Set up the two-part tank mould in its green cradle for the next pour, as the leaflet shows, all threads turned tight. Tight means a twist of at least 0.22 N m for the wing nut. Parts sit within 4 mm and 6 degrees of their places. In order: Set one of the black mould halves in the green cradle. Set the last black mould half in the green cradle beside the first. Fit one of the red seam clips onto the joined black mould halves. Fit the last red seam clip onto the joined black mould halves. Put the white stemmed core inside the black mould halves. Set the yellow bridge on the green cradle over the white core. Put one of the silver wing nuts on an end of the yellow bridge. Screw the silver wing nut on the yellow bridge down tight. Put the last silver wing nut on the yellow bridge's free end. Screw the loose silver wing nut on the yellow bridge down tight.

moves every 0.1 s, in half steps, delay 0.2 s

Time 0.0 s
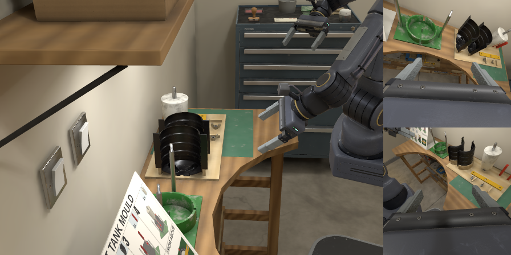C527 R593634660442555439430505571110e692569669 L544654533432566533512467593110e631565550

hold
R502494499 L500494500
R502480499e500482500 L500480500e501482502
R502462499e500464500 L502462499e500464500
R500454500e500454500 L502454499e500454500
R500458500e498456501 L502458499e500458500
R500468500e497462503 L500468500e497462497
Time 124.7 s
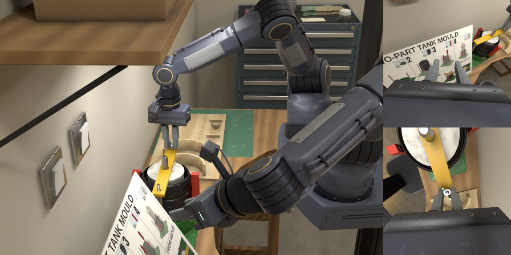C527 R482672549500600500407500537015e553579545 L493638429437557552563500578034e591574438

hold
hold
hold
R501498502500500500527
hold
hold
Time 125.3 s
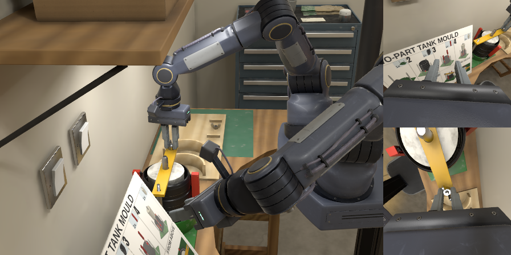C527 R482672549501600500405501532016e552579546 L493638429437557552563500578034e591574438

R503500503
hold
hold
R503498501
R503488501
R502476504
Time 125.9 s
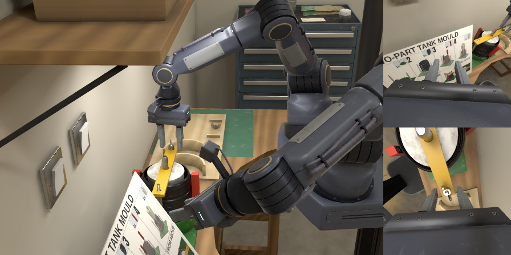C527 R482672549501600500405501532042e552579546 L493638429437557552563500578034e591574438

R503458507498498501500
R506442513498494501500
R514442531500486500500
R521454550500478500500
R528476564500470500500
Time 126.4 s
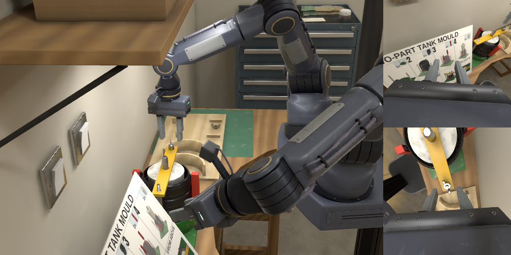C527 R483660552500600499404500527042e556573550 L493638429437557552563500577034e591574438

R530490574500466500500e516470541
R532498580500464500500
R533502582501464502500
R533504582501464502500
R532504578502464499500
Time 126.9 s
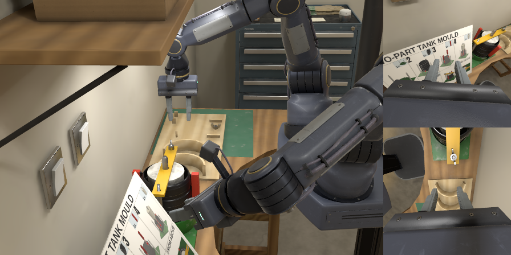C527 R490657569500600499400500499042e561564564 L493638429437557552563500577034e591574438

R532504580502462499500
R531508582500464500500
R530512585500464500500
R530514583500464500494
R531518587500464500500
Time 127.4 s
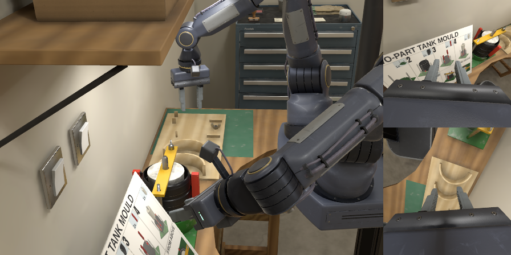C527 R499660593500600499407500463042e563558580 L493638429437557552563500577034e591574438

R530524589500464500500
R526528589502464499500
R525532594503462501500
R526538595501464502500
R526542595500464500500
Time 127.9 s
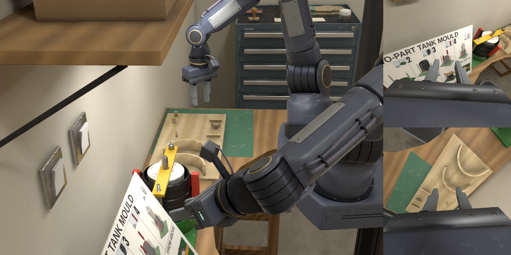C527 R506667616500600500425500434036e563557597 L493638429437557552563500577034e591574437

R525542594500464500500
R523542593500464500500
R523544593500466500500
R523546593501466502500
R523548588501468502500
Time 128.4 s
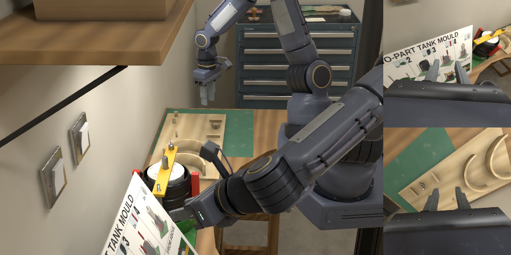C527 R512678642500600499451499413036e555562611 L493638429437557552563500577034e591574437

R521552578500470500500
R518560566502474499500
R514566553501480502500
R511568536501486502500e460544539
R508566523500492500500
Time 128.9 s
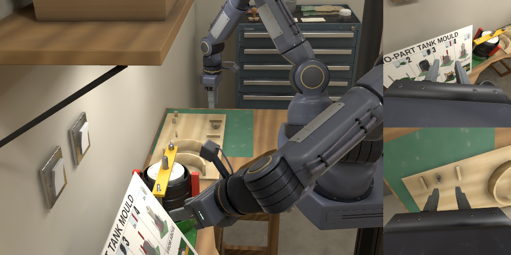C527 R517694661500600499475499403036e546572626 L493638429437557552563500577034e591574437

R503550512
R504534505
R503516501
hold
hold
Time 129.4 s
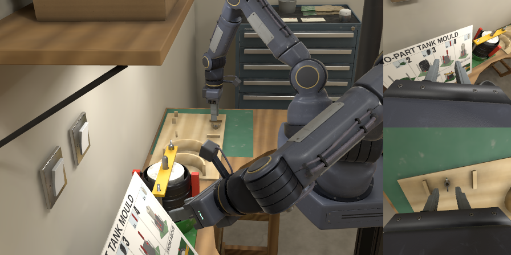C527 R518706664500600499479499402036e540580632 L493638429437557552563500577034e591574437

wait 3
R502500499
hold
hold
R502504499
R504514498
R504526498500502500500
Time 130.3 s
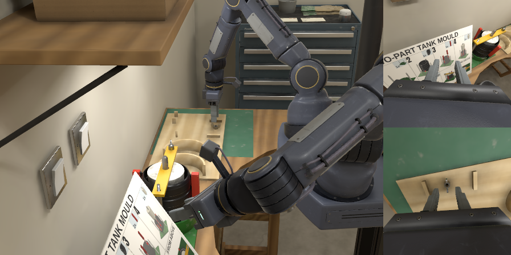C527 R518707664500600499478499402036e539580632 L493638429437557552563500578034e591574437

R502532499
R502532499501502502500
R503528501
R503518501
R501508502
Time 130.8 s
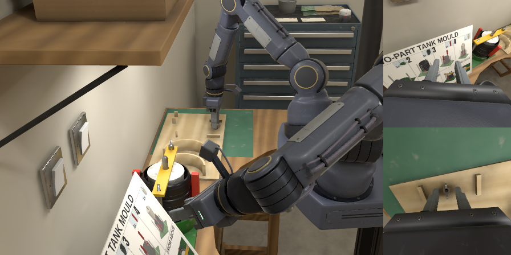C527 R518715664500600500477500403036e536585635 L493638429437557552563500578034e591574437

R500502500500500500500
hold
hold
R503500501500500500464
hold
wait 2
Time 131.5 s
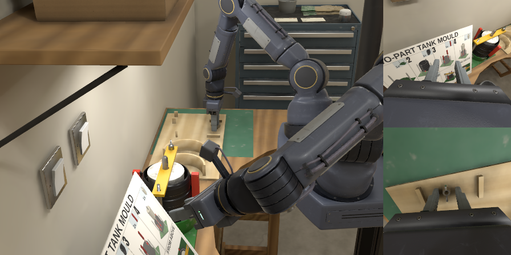C527 R518716664500600500477500403036e536586635 L493638429437557552563500578034e591574437

hold
hold
hold
hold
R502486499
R502470499500502500500
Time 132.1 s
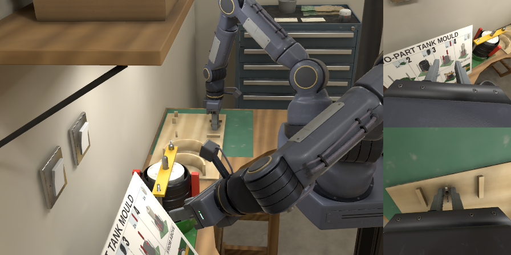C527 R518716664500600500477500403016e536586636 L493638429437557552563500578034e591574437

R502450499500506500500
R499432494500508500500
R498422481500508500500
R496420467500508500500
R494432446500510500500
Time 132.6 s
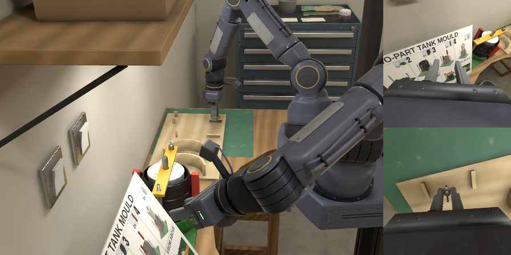C527 R518699661499600500471500404016e542576628 L493638429437557552563500578034e591574437

R490442428499510498500
R486454412499510498500
R485462404500510500500e522470436
R485468400500510500500
R485470400500510500500
